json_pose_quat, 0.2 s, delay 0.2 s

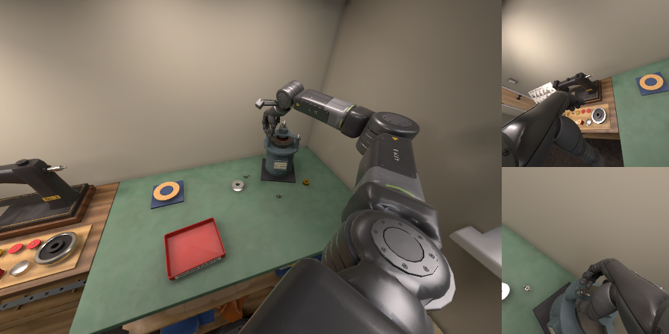R 497 -603 258, 0 0 -100, 91 -42 0, 26, tips 15 26 124, 24 67 125, 7 67 125, -10 40 67, -22 39 60. L 530 145 418, 0 0 -100, -100 0 0, 96, tips 15 12 123, 21 -106 124, 4 -106 125, -13 -107 122, -28 -104 102. Base. Head -44 40. Camera 57 -61 649, 54 -53 -65, -69 -72 1
{"right": {"position": [0.497, -0.603, 0.258], "rotation": [0.001, 0.842, 0.539, -0.003], "gripper": 0.026, "thumb": [0.015, 0.026, 0.124], "index": [0.024, 0.067, 0.125], "middle": [0.007, 0.067, 0.125], "ring": [-0.010, 0.040, 0.067], "little": [-0.022, 0.039, 0.060]}, "left": {"position": [0.530, 0.145, 0.418], "rotation": [0.000, 0.707, -0.707, -0.001], "gripper": 0.096, "thumb": [0.015, 0.012, 0.123], "index": [0.021, -0.106, 0.124], "middle": [0.004, -0.106, 0.125], "ring": [-0.013, -0.107, 0.122], "little": [-0.028, -0.104, 0.102]}, "base": [0.000, 0.000, 0.000], "head": [-0.768, 0.703]}

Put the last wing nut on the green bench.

{"right": {"position": [0.497, -0.603, 0.257], "rotation": [0.000, 0.842, 0.539, -0.002], "gripper": 0.020, "thumb": [0.015, 0.030, 0.124], "index": [0.024, 0.064, 0.125], "middle": [0.007, 0.063, 0.125], "ring": [-0.010, 0.040, 0.066], "little": [-0.021, 0.038, 0.059]}, "left": {"position": [0.530, 0.146, 0.418]}, "base": [0.000, 0.000, -0.001]}
